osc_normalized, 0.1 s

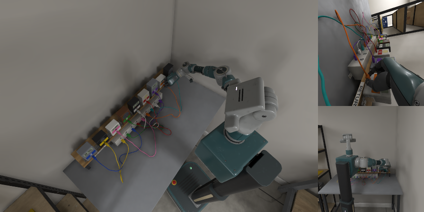R 684 -191 125, 55 32 -77, -37 92 13, 0, tips 17 37 124, 18 59 126, 7 45 62, -10 43 56, -22 42 50. Base. Camera 30 368 1119, 44 -33 -83, -60 -80 0

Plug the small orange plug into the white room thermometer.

[0.010, -0.001, 0.001, -0.002, -0.005, 0.006, 1.00, 0.007, 0.035, -0.022, 0.009, -0.037, -0.023, 0.000, 0.000, 0.006, 0.000, 0.000, 0.000, 0.004, 0.000, 0.007, 0.000, 0.000, 0.000]
